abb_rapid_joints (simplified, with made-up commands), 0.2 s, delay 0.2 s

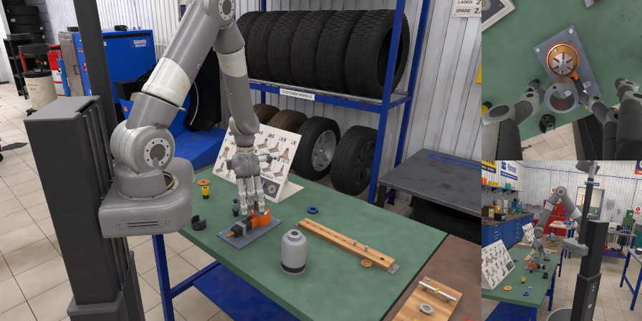R joints -41 33 8 128 -19 22 135, 333 303 124, 0 0 -100, 15 -99 0, 53, tips 0 -40 176, 30 100 175, 0 37 178, -30 99 175. Torso joints 920. Base. Camera 229 -784 752, 8 91 -40, 100 -9 -2
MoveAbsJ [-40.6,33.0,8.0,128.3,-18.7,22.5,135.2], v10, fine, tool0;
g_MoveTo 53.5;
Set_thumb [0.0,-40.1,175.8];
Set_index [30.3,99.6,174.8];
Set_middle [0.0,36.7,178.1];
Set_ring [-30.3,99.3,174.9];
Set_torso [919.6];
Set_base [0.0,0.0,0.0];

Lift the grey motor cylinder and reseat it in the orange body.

MoveAbsJ [-41.2,34.0,7.4,128.4,-18.6,21.0,135.9], v20, fine, tool0;
g_MoveTo 38.9;
Set_thumb [0.0,-23.8,172.0];
Set_index [30.3,99.3,174.9];
Set_middle [0.0,13.4,172.0];
Set_ring [-30.3,99.0,175.0];
Set_base [0.3,0.0,0.0];
